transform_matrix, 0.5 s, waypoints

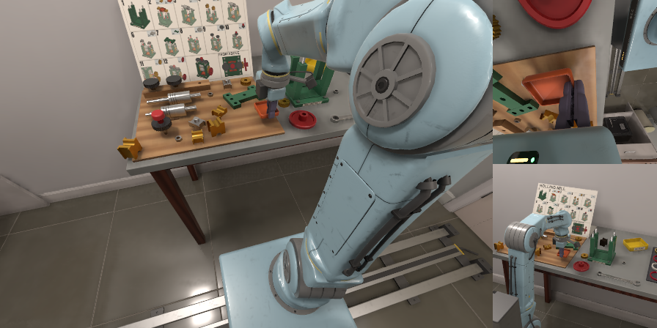R 427 -11 56, 0 0 -100, -100 -5 0, 2. Base. Camera 14 166 376, 61 -16 -78, -25 -97 0
matrix: 0.050 -0.999 0.004 0.427 -0.999 -0.050 -0.004 -0.011 0.004 -0.004 -1.000 0.056; gripper: 0.002
base: 0.000 0.000 0.000

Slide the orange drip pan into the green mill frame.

matrix: 0.011 -1.000 0.005 0.433 -1.000 -0.011 0.001 -0.164 -0.001 -0.005 -1.000 0.067; gripper: 0.000
